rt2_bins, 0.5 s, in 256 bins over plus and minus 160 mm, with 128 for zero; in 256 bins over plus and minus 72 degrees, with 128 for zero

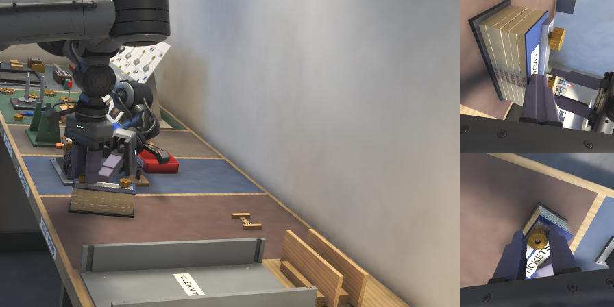R 348 -119 82, 0 0 -100, -47 88 0, 31. L 401 -85 67, -59 -74 -33, -21 -26 94, 0. Base. Camera -3 -1485 577, 43 86 -28, 90 -40 15

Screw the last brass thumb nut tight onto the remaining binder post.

0 128 128 128 128 128 222 170 128 128 128 128 128 128 255 128 128 128
